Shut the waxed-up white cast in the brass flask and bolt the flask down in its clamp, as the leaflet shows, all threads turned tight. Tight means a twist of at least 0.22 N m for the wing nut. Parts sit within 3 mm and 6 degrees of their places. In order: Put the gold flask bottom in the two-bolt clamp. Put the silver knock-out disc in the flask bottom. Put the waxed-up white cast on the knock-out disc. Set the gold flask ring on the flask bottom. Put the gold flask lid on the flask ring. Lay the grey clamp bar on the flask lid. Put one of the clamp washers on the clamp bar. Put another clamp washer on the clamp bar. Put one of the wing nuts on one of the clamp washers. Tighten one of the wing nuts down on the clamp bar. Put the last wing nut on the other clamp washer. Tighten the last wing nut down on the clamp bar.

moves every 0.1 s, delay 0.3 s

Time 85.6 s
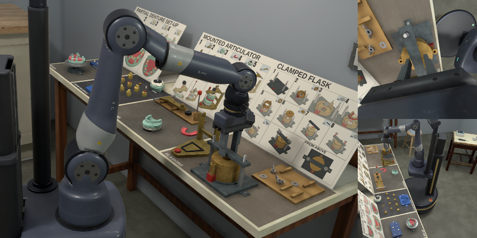C524 R551655537499600500419499442035e475568518

R512483501500492500500
R524484502500487500497
R536496504500484500500
R544509505500483500500
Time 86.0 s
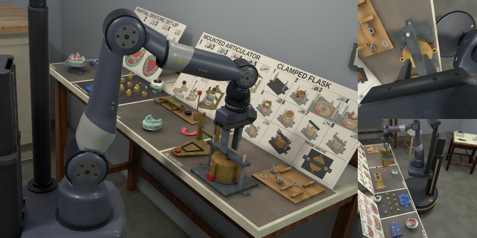C524 R552651537499600500421499439035e474568518

R545519505500484500500
R541523505500485500500
R533529504501485499500
R523531503501487499500
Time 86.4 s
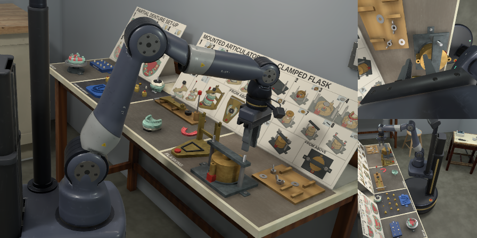C524 R571652540498600500440499420032e492574522

R512526501500492499500
R505518500
R500508499
R499502499
